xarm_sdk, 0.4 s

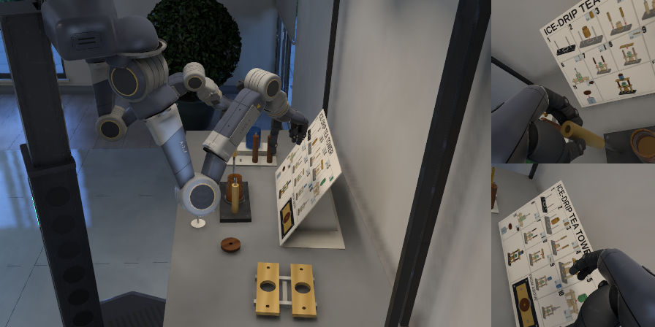R 470 -218 312, 0 0 -100, 96 27 0, 77, tips 15 1 125, 24 92 126, 6 92 126, -10 40 66, -21 39 60. L 450 59 225, 3 -1 -100, -100 8 -3, 13, tips 15 -34 124, 24 -62 125, 6 -61 125, -10 -43 56, -22 -42 51. Base. Camera -195 -1211 939, 41 76 -50, 88 -47 2
right.set_servo_cartesian([470.3, -218.3, 312.3, 179.9, 0.1, 105.5])
right.set_gripper_position(678)
right.move_thumb(15.3, 0.7, 124.5)
right.move_index(23.9, 92.1, 125.6)
right.move_middle(6.4, 92.3, 125.6)
right.move_ring(-10.0, 39.9, 65.8)
right.move_little(-21.2, 38.7, 60.0)
left.set_servo_cartesian([449.9, 59.4, 224.5, -178.4, -0.4, -94.6])
left.set_gripper_position(115)
left.move_thumb(15.1, -33.9, 123.8)
left.move_index(23.5, -62.4, 124.7)
left.move_middle(5.8, -61.4, 124.8)
left.move_ring(-10.4, -42.6, 55.9)
left.move_little(-22.0, -42.0, 51.0)
base.move(0.0, 0.0, 0.0)

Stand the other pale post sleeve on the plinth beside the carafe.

right.set_servo_cartesian([470.3, -218.2, 312.2, 179.9, 0.2, 105.5])
right.set_gripper_position(674)
right.move_thumb(15.3, 0.5, 124.5)
right.move_index(23.9, 92.2, 125.6)
right.move_middle(6.4, 93.1, 125.6)
right.move_ring(-10.0, 40.0, 65.4)
right.move_little(-20.9, 38.6, 60.0)
left.set_servo_cartesian([449.7, 59.6, 218.6, -178.3, -0.4, -94.6])
left.set_gripper_position(0)
left.move_thumb(16.5, -54.6, 115.9)
left.move_index(21.6, -51.0, 120.8)
left.move_middle(5.8, -51.0, 120.0)
left.move_ring(-10.6, -42.6, 55.7)
left.move_little(-21.3, -41.1, 51.2)
base.move(0.0, -0.1, 0.0)
